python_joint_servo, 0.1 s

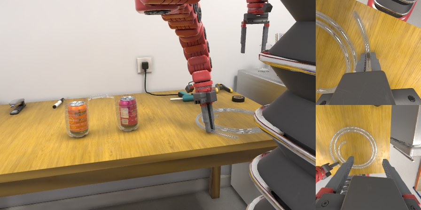R joints 52 34 -27 3 11 -36 15, 673 -269 275, 0 0 -100, -17 -99 0, 70. L joints 14 29 -23 -8 12 -22 -126, 546 -44 17, -22 -11 -97, -46 89 0, 11. Torso joints 699. Camera -276 307 391, 94 -18 -30, -20 -98 -3
right.servo_j([0.902, 0.597, -0.476, 0.044, 0.188, -0.622, 0.267])
right.gripper.move(0.070)
left.servo_j([0.244, 0.511, -0.407, -0.139, 0.204, -0.375, -2.197])
left.gripper.move(0.011)
torso.move(0.699)

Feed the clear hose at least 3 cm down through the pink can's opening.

right.servo_j([0.903, 0.597, -0.477, 0.044, 0.188, -0.623, 0.267])
left.servo_j([0.285, 0.540, -0.449, -0.150, 0.267, -0.377, -2.177])
left.gripper.move(0.008)
